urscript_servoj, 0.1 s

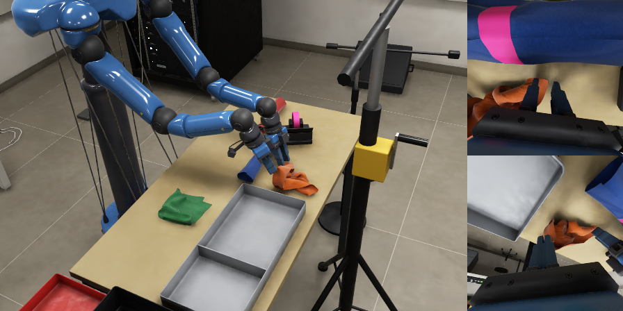R joints -1 45 66 9 -88 -44, 756 -171 122, 38 17 -91, -69 71 -15, 1. L joints -17 42 53 0 -74 6, 723 16 17, 35 -11 -93, 20 98 -4, 27. Torso joints 672. Base. Camera 1289 -1346 1165, -40 69 -60, 89 46 -6
servoj([-0.0135, 0.7883, 1.1464, 0.1624, -1.5424, -0.7617]) # right
rq_move(251) # right
servoj([-0.3024, 0.7409, 0.9175, -0.0041, -1.2841, 0.1081]) # left
rq_move(183) # left
set_torso([0.672])
set_base([0.000, 0.000, 0.0000])

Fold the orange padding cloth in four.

servoj([-0.0136, 0.7904, 1.1421, 0.1624, -1.5407, -0.7621]) # right
rq_move(255) # right
servoj([-0.3044, 0.7392, 0.9138, -0.0047, -1.2785, 0.1101]) # left
rq_move(196) # left
